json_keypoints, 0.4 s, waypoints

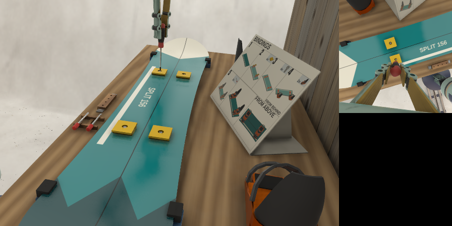R 546 -627 185, -1 -2 -100, -89 46 0, 32. Base. Camera -764 -834 483, 88 10 -46, 14 -99 7
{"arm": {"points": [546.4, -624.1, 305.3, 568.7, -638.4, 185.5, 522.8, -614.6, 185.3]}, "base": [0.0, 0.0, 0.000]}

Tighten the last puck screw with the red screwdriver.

{"arm": {"points": [542.0, -622.7, 306.5, 563.6, -621.5, 186.5, 520.7, -629.1, 186.6]}}
